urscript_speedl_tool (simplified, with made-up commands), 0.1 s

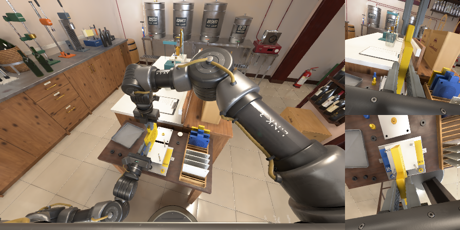R -118 474 373, 0 100 0, 96 0 -26, 13. L -134 542 313, 26 0 97, 97 0 -26, 16. Base. Head 0 46. Camera 1616, 0 72 70, 100 0 0

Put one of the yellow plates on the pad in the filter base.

right: speedl(in_tool([0.000, 0.000, 0.000, 0.00, 0.00, 0.00]), a=5)
right: rq_move(255)
left: speedl(in_tool([0.000, 0.000, 0.000, 0.00, 0.00, 0.00]), a=5)
left: rq_move(255)
set_base([0.000, 0.000, 0.00])
set_head([0.00, 0.00])
